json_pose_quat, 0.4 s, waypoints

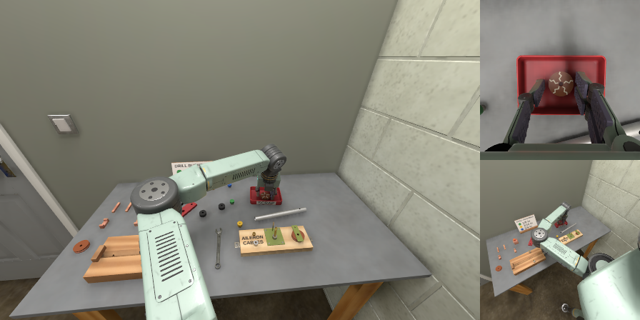R 827 -111 30, 34 -1 -94, -4 -100 0, 50. Base. Camera 246 0 549, 86 0 -51, 0 -100 0
{"arm": {"position": [0.827, -0.111, 0.030], "rotation": [0.002, 0.985, -0.021, 0.170], "gripper": 0.050}, "base": [0.000, 0.000, 0.000]}

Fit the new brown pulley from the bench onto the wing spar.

{"arm": {"position": [0.827, -0.111, 0.035], "gripper": 0.054}}
